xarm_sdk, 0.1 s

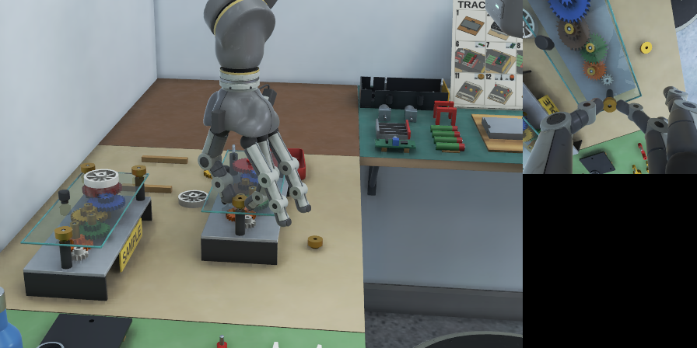R 571 341 116, 0 0 -100, -90 43 0, 20, tips 0 -23 176, 30 98 176, 0 20 178, -30 98 175. Base. Camera 400 1452 603, 11 -92 -37, -99 -13 1
arm.set_servo_cartesian([570.8, 340.8, 116.2, 179.9, 0.1, -115.5])
arm.set_gripper_position(113)
arm.move_thumb(0.0, -23.2, 175.5)
arm.move_index(30.3, 98.1, 175.6)
arm.move_middle(0.0, 20.4, 177.8)
arm.move_ring(-30.3, 98.4, 175.2)
base.move(0.0, 0.0, 0.0)

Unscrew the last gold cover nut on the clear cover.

arm.set_servo_cartesian([570.0, 340.6, 117.0, 179.9, 0.1, -117.0])
arm.set_gripper_position(32)
arm.move_thumb(0.0, -19.2, 174.5)
arm.move_index(30.3, 98.0, 175.6)
arm.move_middle(0.0, 14.4, 175.8)
arm.move_ring(-30.3, 98.3, 175.3)
base.move(0.2, 0.0, 0.0)
